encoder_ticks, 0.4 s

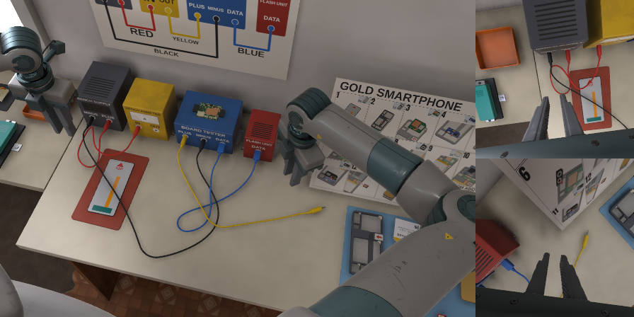R joints 75 46 -88 101 -102 83 -71, 602 -267 84, 0 0 -100, -80 -60 0, 23. L joints 89 52 -101 109 -95 79 -123, 570 301 136, 0 0 -100, 0 -100 0, 23. Torso joints 738. Base. Camera 62 -233 985, 52 10 -85, 23 -97 2
2901,2569,1045,3195,883,2993,1237,23,3061,2644,900,3287,969,2946,651,23,738,0,0,2048

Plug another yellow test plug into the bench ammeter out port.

2889,2599,1049,3191,880,2981,1255,23,3061,2644,899,3286,969,2947,651,23,738,0,0,2048
